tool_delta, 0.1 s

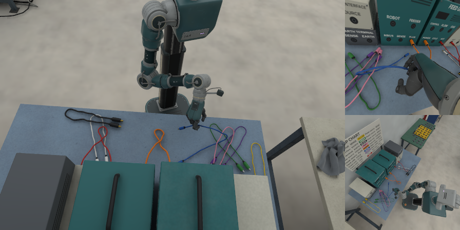R 221 993 503, 33 92 -21, -53 0 -85, 19, tips 17 23 106, 17 71 107, 6 44 74, -10 40 66, -22 39 60. Base. Camera 1108, 7 87 49, 100 -8 0

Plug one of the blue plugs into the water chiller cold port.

R500500500500500500499t500500501i499499500m500500500r500500501l500500500 B500500500
